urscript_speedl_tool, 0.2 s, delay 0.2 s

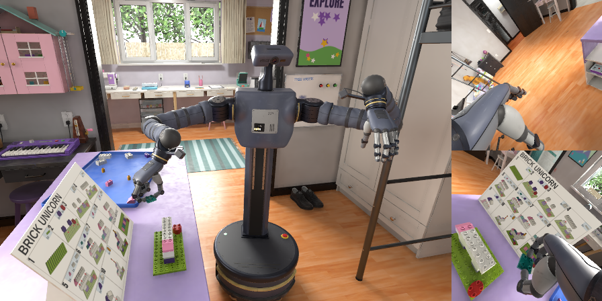R -256 484 773, 3 100 -6, -79 -1 -62, 17, tips 16 23 107, 17 65 108, 6 45 63, -10 42 56, -22 42 51. L 475 312 801, 0 100 0, 5 0 100, 96, tips 15 12 123, 21 -106 124, 4 -106 125, -13 -107 122, -28 -104 102. Base. Camera 614, 0 36 93, 100 0 0

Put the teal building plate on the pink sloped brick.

speedl(in_tool([0.232, -0.016, 0.013, 0.03, 0.04, 0.68]), a=5) # right
rq_move(251) # right
set_thumb([0.000, 0.000, 0.000]) # right
set_index([0.000, 0.000, 0.000]) # right
set_middle([0.000, 0.000, 0.000]) # right
set_ring([0.000, 0.000, 0.000]) # right
set_little([0.000, 0.000, 0.000]) # right
speedl(in_tool([0.000, 0.000, 0.000, 0.00, 0.00, 0.00]), a=5) # left
rq_move(0) # left
set_thumb([0.000, 0.000, 0.000]) # left
set_index([0.000, 0.000, 0.000]) # left
set_middle([0.000, 0.000, 0.000]) # left
set_ring([0.000, 0.000, 0.000]) # left
set_little([0.000, 0.000, 0.000]) # left
set_base([0.000, 0.000, 0.00])
